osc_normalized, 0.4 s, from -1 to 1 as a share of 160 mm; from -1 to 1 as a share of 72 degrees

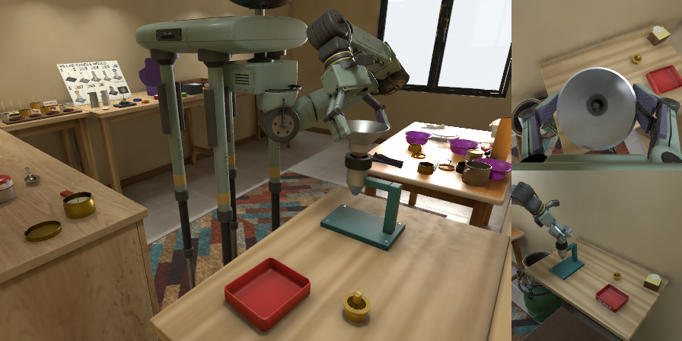R 560 -151 230, 54 -24 -81, -40 -92 0, 107. Camera 814 -797 417, -60 70 -38, 76 65 -2

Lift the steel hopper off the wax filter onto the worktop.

[-0.038, -0.174, 0.065, 0.001, 0.002, 0.015, -0.63]
